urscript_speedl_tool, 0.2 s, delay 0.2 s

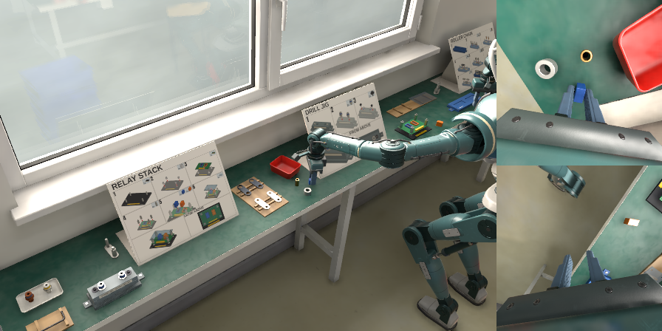R 1091 1099 1897, 0 100 1, -98 0 18, 28. L 264 1207 1463, -1 100 -1, -7 1 100, 20. Base. Camera 1229, 0 61 79, 100 0 0

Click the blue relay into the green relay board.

speedl(in_tool([0.000, 0.000, 0.000, 0.00, 0.00, 0.00]), a=5) # right
rq_move(191) # right
speedl(in_tool([0.000, 0.000, -0.020, 0.00, 0.00, 0.00]), a=5) # left
rq_move(238) # left
set_base([0.000, 0.000, 0.00])
